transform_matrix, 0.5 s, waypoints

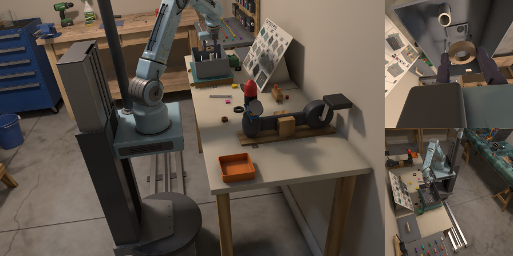R 406 452 1014, -1 17 -99, -100 -4 0, 44. Base. Camera 214 -1201 1539, 1 85 -52, 99 -8 -11
matrix: 0.042 -0.999 -0.010 0.406 -0.984 -0.043 0.171 0.452 -0.171 0.002 -0.985 1.014; gripper: 0.044
base: 0.000 0.000 0.000

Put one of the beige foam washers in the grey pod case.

matrix: -0.256 -0.966 0.044 0.423 -0.950 0.260 0.173 0.564 -0.178 0.003 -0.984 1.033
